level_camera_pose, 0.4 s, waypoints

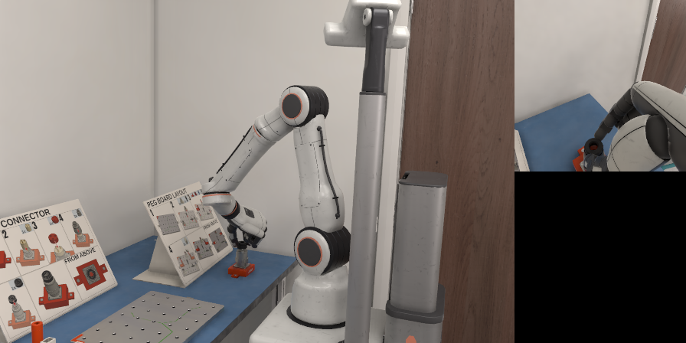R -32 502 1667, -16 84 53, 95 0 30, 14, tips 22 41 177, 22 89 178, 10 64 89, -15 61 79, -31 60 72. Base. Camera 614, 0 15 99, 100 -3 0
R492626667484584553595500530014t500500500i500500500m500500500r500500500l500500500 B500500500

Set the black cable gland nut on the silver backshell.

R491626667500583555600500500000t502515496i502486496r499501500l501499500
